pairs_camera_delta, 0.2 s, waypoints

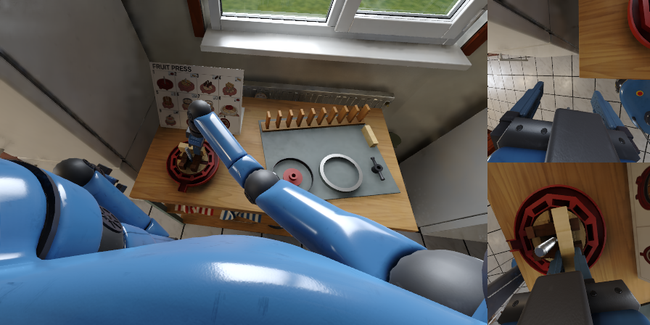R -193 -57 802, -22 48 85, 21 -83 52, 23. L -476 71 663, -30 20 93, 87 46 18, 94. Base. Camera 785, 0 -47 -88

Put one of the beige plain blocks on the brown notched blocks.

R: position x=-1 y=+4 z=+2 rotation rx=+3.0 ry=+0.9 rz=-0.5 grip=-23 | L: position x=+0 y=+1 z=+0 | base forward=+0 left=+0 turn_left=+0.0
